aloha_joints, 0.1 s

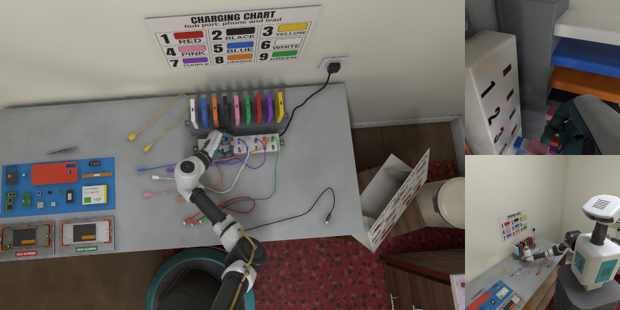R joints -3 38 75 -26 -80 34, 268 -662 893, -62 -56 -55, 67 -74 -1, 4, tips 18 33 106, 18 60 108, 6 45 65, -10 42 58, -21 41 53. Torso joints 430. Base. Camera 118 -468 2091, 11 -13 -99, -80 -59 -1
[-0.059, 0.662, 1.304, -0.454, -1.396, 0.586, 0.04, 0.018, 0.033, 0.106, 0.018, 0.060, 0.108, 0.006, 0.045, 0.065, -0.010, 0.042, 0.058, -0.021, 0.041, 0.053, 0.430, 0.000, 0.000, 0.000]

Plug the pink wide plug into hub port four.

[-0.038, 0.649, 1.273, -0.480, -1.386, 0.588, 0.00, 0.019, 0.037, 0.104, 0.019, 0.055, 0.106, 0.006, 0.044, 0.065, -0.010, 0.042, 0.058, -0.021, 0.041, 0.053, 0.430, 0.000, 0.000, 0.000]
